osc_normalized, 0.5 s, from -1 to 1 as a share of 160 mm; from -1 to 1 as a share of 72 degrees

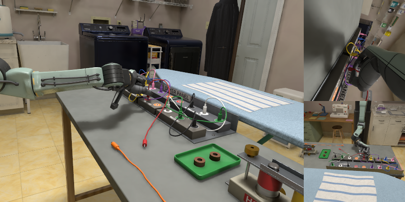R 662 33 64, 91 -5 -40, 8 100 6, 1, tips 22 40 129, 25 65 131, 8 55 76, -13 52 67. Base. Camera 183 -773 329, 50 81 -31, 86 -50 6

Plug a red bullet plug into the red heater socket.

[0.000, 0.002, -0.047, 0.000, 0.000, 0.000, 1.00, -0.001, 0.026, -0.013, 0.006, -0.025, -0.018, 0.000, 0.000, 0.000, 0.000, -0.007, 0.007, 0.000, 0.000, 0.000]
